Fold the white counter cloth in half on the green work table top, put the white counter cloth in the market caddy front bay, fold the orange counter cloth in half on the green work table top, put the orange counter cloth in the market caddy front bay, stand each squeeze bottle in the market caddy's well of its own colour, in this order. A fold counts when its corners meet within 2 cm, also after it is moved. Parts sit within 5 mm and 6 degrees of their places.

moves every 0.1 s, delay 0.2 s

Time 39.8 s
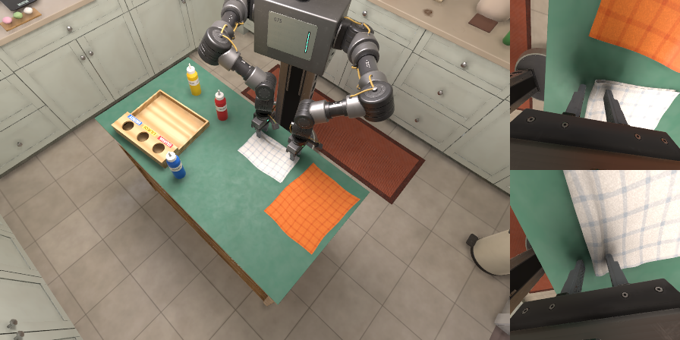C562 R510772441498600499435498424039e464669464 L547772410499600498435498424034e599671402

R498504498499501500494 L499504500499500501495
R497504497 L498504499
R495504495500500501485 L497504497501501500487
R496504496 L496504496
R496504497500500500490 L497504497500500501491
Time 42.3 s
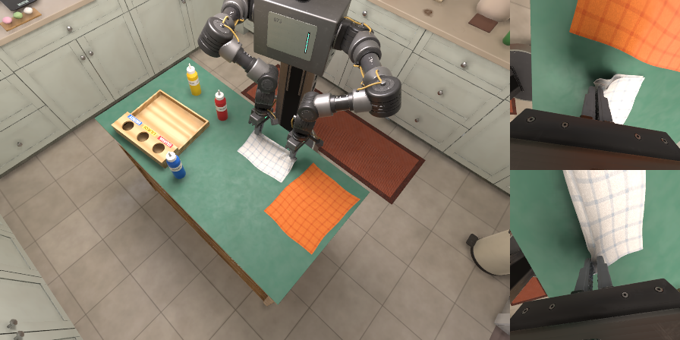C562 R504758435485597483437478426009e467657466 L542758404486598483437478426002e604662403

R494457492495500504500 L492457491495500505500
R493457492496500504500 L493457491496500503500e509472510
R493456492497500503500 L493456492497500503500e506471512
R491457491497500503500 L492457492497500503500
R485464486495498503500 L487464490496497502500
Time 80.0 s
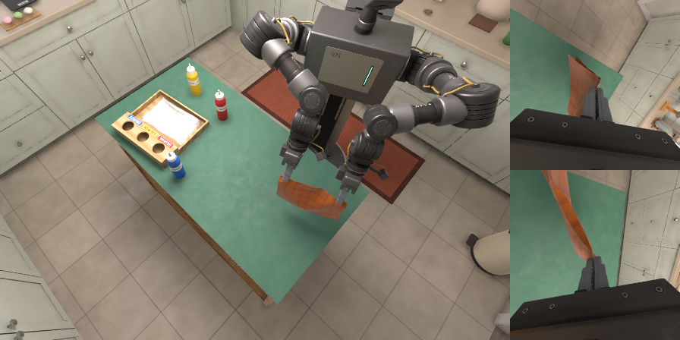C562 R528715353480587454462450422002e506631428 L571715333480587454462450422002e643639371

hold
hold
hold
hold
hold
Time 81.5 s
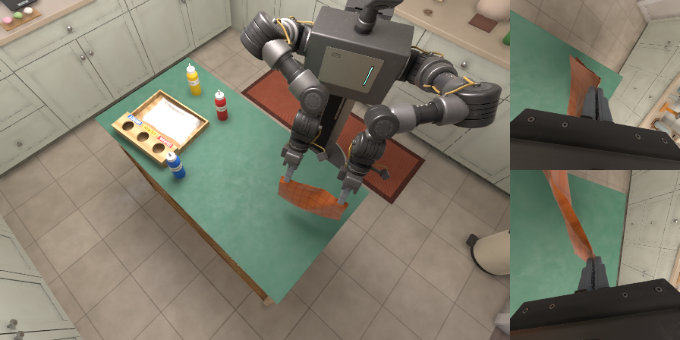C562 R532715351482587454464450421002e507631426 L576715332482587454464450421002e646639372

B500500545
B500500552
R501499500 B500500559
R501499500500499500500 L501499500 B500500566
B500500570
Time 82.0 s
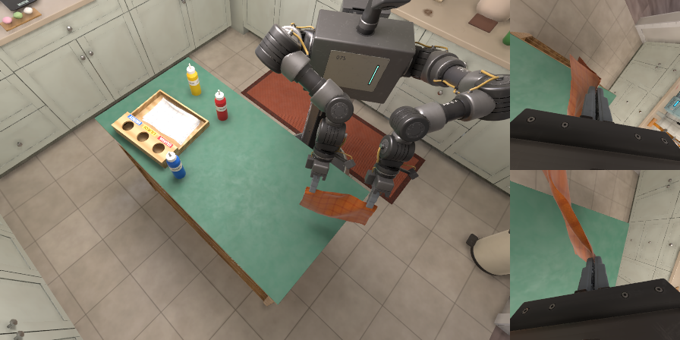C562 R560715340490587451480450416002e520631410 L607715329490587451480450416002e666639381

B500500575
B500500579
L501500501 B500500581
B500500584
B500500585
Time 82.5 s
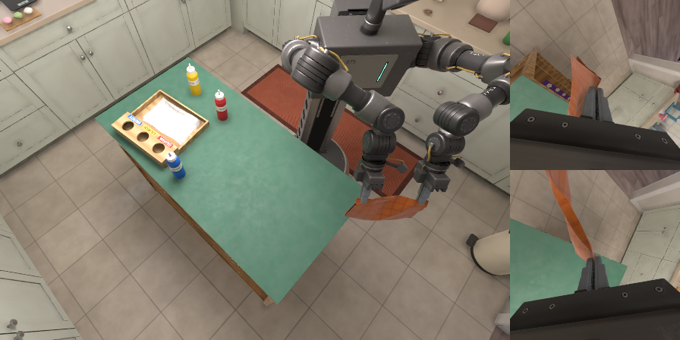C562 R601715333503587450502450413002e546631390 L648715335503587450502450413002e695639403

B500500584
B500500583
B500500580
B500500577
B500500572
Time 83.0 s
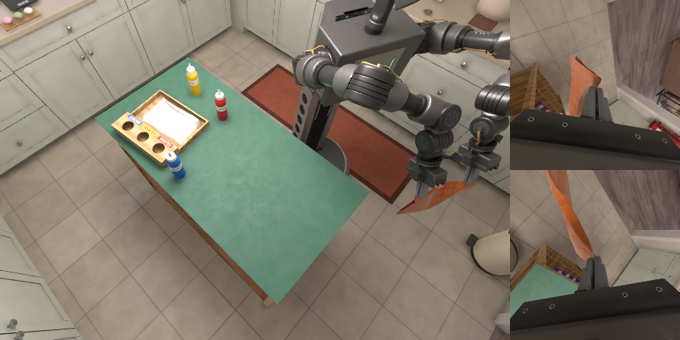C562 R649715340518587454529450418002e580631377 L694715356518587454528450418002e718639435

L499499500500499499500 B499500568
R499500500 L499499499 B499500565
B499500557
B499500549
L499500500 B499500540
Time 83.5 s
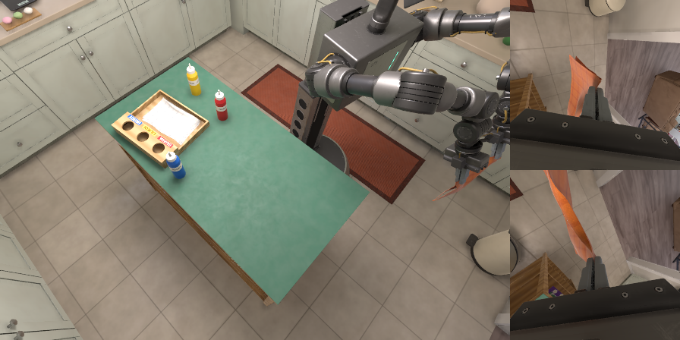C562 R687715357530587460549450428002e609631375 L726715384530587460548450428002e728639463

R498500499 L498500499 B500500531
B501500522
B501500513
R499500499 L499500498 B499500503
B494500494
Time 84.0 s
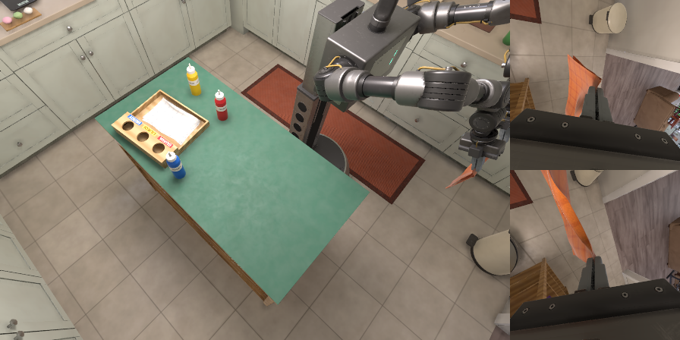C562 R699715365533587463555450433002e621631376 L735715395534587463555450433002e730639476

R498499500 L498499500500501500500 B486500484
B477501473
R496497501 B468501463
L496498501 B459502455
B451503448
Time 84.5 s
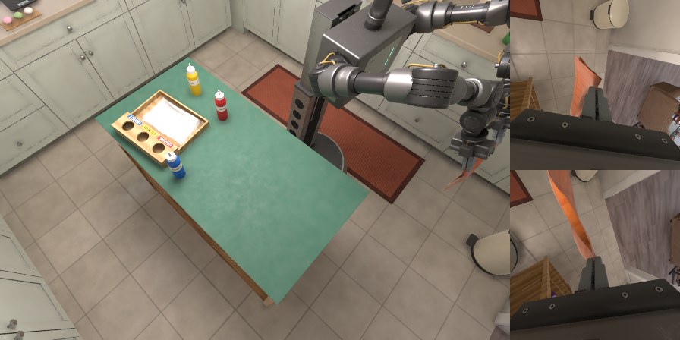C562 R683715365530587461550450429002e606631382 L722715392530587460549450429002e723639474

R498499502499501500500 L498498501 B445503441
R498499502 B439504436
R499499502 L499499501 B434504431
B431505427
B429505425
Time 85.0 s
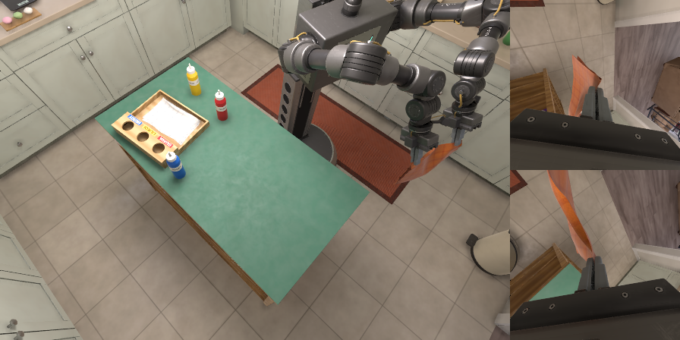C562 R633715374520587454532450420002e563631408 L678715392521587455532450419002e697639471

B428506423
B430505425
B430505427
B432505430
B437504433
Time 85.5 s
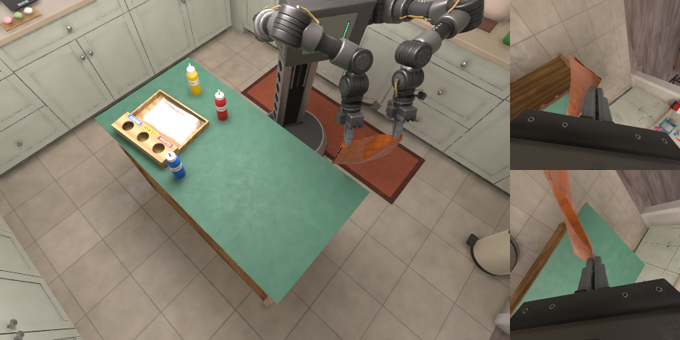C562 R572715403505587450506450414002e518629453 L620716407506587451506450413002e666638478

B444504441
B449503445
L507505496 B456503453
R507501500 B465502464
B474501473
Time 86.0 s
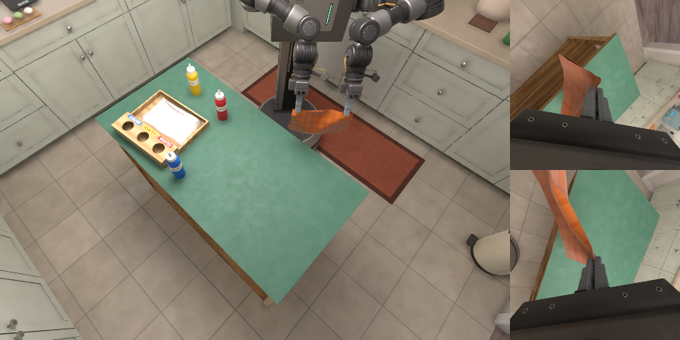C562 R537715435495587450488450414002e495630497 L584715428496587450488450414002e644638488

B482501483
R498501500 L498501502500500500500 B491501491
B499501492
B506501486
L503502499 B511501473
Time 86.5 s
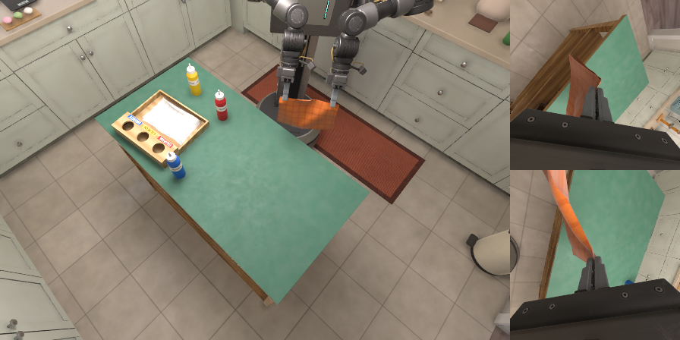C562 R531715443493586450484450415002e490629510 L578715435493586450484450415002e638638492

R499502501 B516500460
R495501502500500499500 L495500501 B520500448
B523499439
L497501502 B527499431
R501501502 B530498424
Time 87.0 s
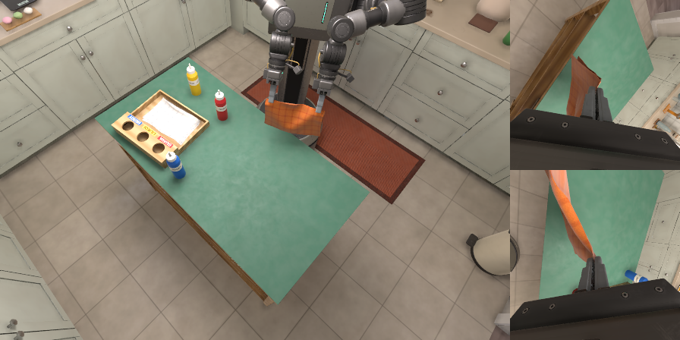C562 R510715440486587452473450418002e477629512 L555715426487587452473450418002e622637475

R501501502 L501501501 B532498418
B534497414
B535497413
B535497413
B534497415
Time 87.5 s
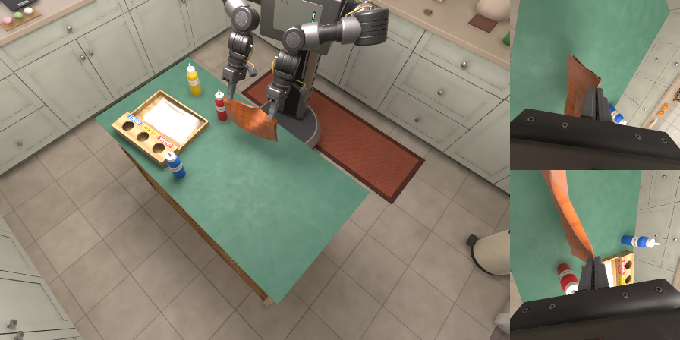C562 R465715445474587458452450428002e453629524 L505715419474587457452450428002e583638448

B532497420
B531497425
B529497432
B525497441
R501500500 B521498450
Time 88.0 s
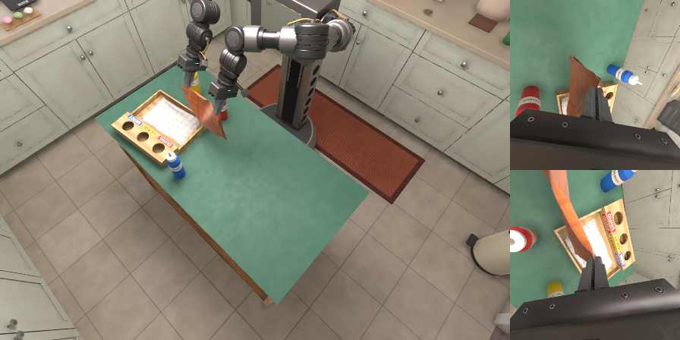C562 R420715466462587467432450446002e434629542 L450715429462587467432450446002e537638433

R499501498 L500501498 B516498464
R498502495 B512498474
R499502495 B507498485
R502500498 L502500498
hold
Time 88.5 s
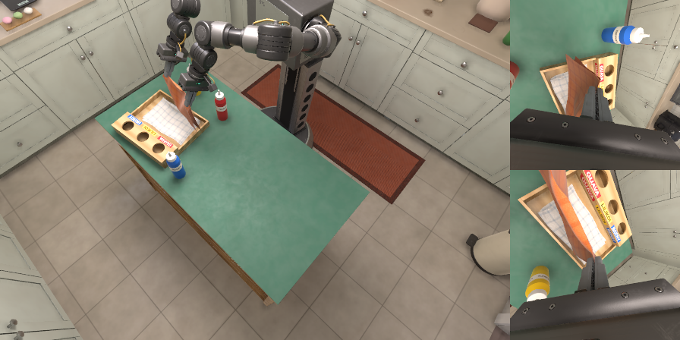C562 R405716475459587472427450453002e426631551 L431716435459587471427450453002e513639431

hold
hold
hold
B500500500
hold
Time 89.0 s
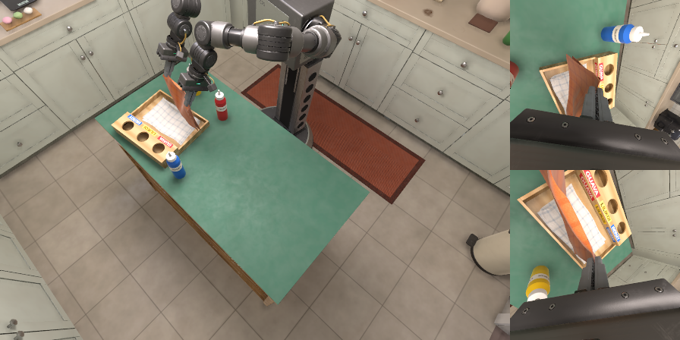C562 R406715475459587471427450453002e426631550 L433715435459587471427450454002e514639430

hold
R490500497499497501500 L493500499499497501500
R475503492499494502500 L483503497499495502500
R460507488498492503500 L473506497498492503500
R453508485497490503500 L467507496497490503500
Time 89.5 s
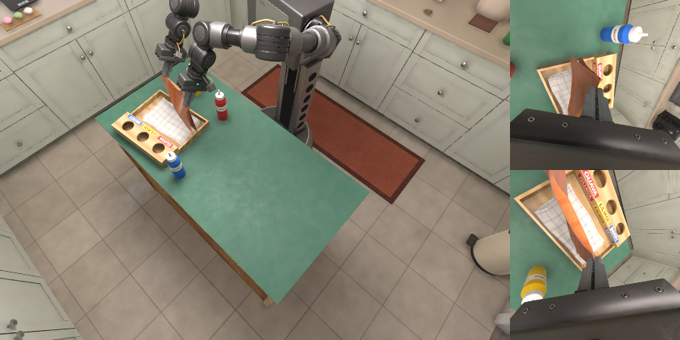C562 R400716473459586469431448450002e424633551 L428716434459586469430448450002e511640432

R450506484496489504500 L466507495497489504500
R451505485496489504500 L467506495497489504500
R452505484497489504500e484526503 L469505495497489504500
R453505485497489504500e485528500 L469505495497489504500
R461505487497491504500 L474505496497491504500
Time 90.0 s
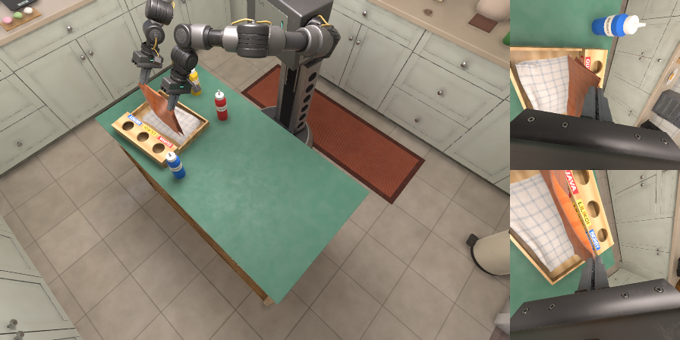C562 R375719464461581457445442440002e416644553 L411719431462581457444442440002e496648445

R472504491498493503500 L481504497498494503500
R486501495 L491501498499497502500
R497498498499499501500
hold
hold
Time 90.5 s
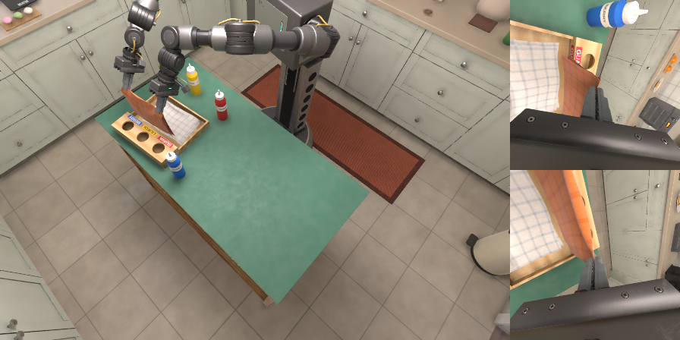C562 R364721461462579451451438438002e413651552 L404721430462579452451439438002e489653454

hold
hold
hold
hold
hold
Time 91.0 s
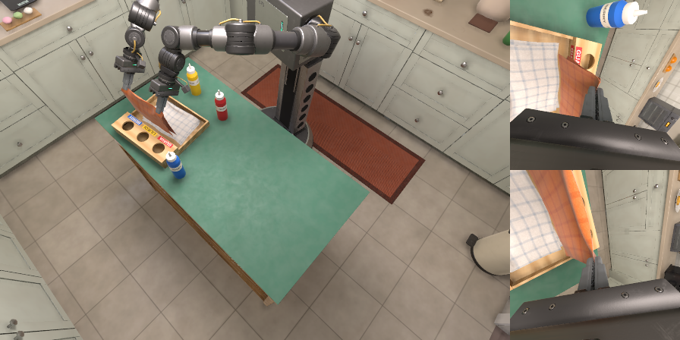C562 R364721461462579451451438438002e413651552 L404721430462579452451439438002e489653454

hold
hold
hold
R501508494500499500500 L501508495500499500500
R501518488 L501518490
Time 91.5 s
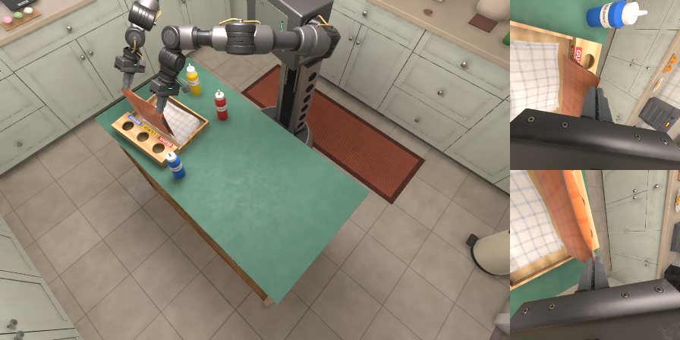C562 R364721461462579451451438438002e413651552 L404721430462579452451439438002e489653454

R502526485501499500500e500524483 L502526487500498500500
R503528488502499499500e500523487 L504528490501498499500
R509529502505499497500e499516493 L510529504505499496500
R516529517508499494500 L516529518508500494500
R520528525510500493500 L520527525510500493500
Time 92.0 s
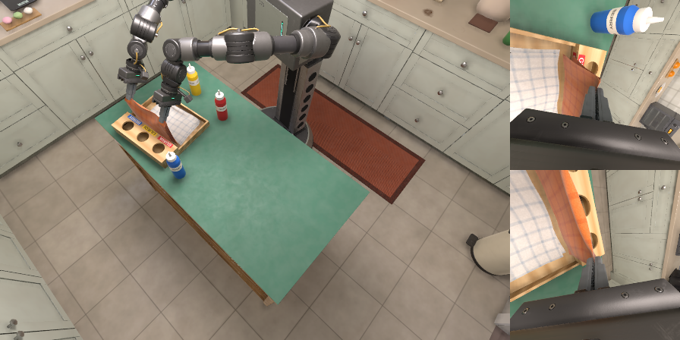C562 R367735458466583455451444434002e413660546 L407735428467583455451444434002e488660450

R520527526510500492500 L520528526511500492500e500507496
R519528524510500492500 L519528524510500492500
R517528523510500493500 L518528523509500493500
R516528523509500494500 L517528523508500494500
R517526523507500494500 L516526522508500494500
